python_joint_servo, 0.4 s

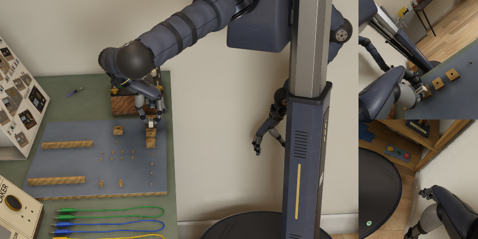R joints -44 21 -14 86 -5 -22 25, 70 -264 533, -33 -3 -94, 94 7 -33, 96, tips 15 -12 123, 21 106 124, 4 106 125, -13 107 122, -28 104 102. L joints 57 65 -84 112 104 -84 -110, 305 269 865, -1 0 -100, 89 45 0, 8, tips 15 -36 123, 24 -59 125, 7 -58 125, -10 -40 63, -21 -39 57. Torso joints 742. Base. Camera -473 1709 1658, 38 -81 -44, -91 -41 -4
right.servo_j([-0.768, 0.364, -0.249, 1.503, -0.079, -0.387, 0.432])
right.gripper.move(0.096)
right.move_thumb(0.015, -0.012, 0.123)
right.move_index(0.021, 0.106, 0.124)
right.move_middle(0.004, 0.106, 0.125)
right.move_ring(-0.013, 0.107, 0.122)
right.move_little(-0.028, 0.104, 0.102)
left.servo_j([0.992, 1.136, -1.472, 1.959, 1.807, -1.473, -1.927])
left.gripper.move(0.008)
left.move_thumb(0.015, -0.036, 0.123)
left.move_index(0.024, -0.059, 0.125)
left.move_middle(0.007, -0.058, 0.125)
left.move_ring(-0.010, -0.040, 0.063)
left.move_little(-0.021, -0.039, 0.057)
torso.move(0.742)
base.move(0.000, 0.000, 0.000)

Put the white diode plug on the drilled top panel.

right.servo_j([-0.767, 0.366, -0.250, 1.503, -0.077, -0.388, 0.432])
left.servo_j([1.085, 1.120, -1.397, 2.031, 1.900, -1.571, -1.802])
left.gripper.move(0.000)
left.move_thumb(0.018, -0.063, 0.111)
left.move_index(0.022, -0.046, 0.119)
left.move_middle(0.005, -0.042, 0.117)
left.move_ring(-0.010, -0.040, 0.058)
left.move_little(-0.021, -0.040, 0.054)
